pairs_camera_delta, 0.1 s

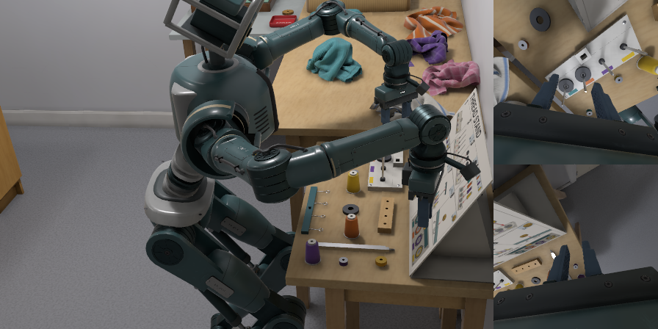R 355 104 1349, 10 85 52, -41 51 -76, 22. L 406 -108 1847, 10 85 51, -88 31 -36, 55. Base. Camera 1021, -9 -85 -52

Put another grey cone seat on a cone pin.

R: position x=+0 y=+0 z=+0 | L: position x=+36 y=-2 z=-10 rotation rx=+1.3 ry=+8.0 rz=+4.8 | base forward=+0 left=+0 turn_left=+0.0
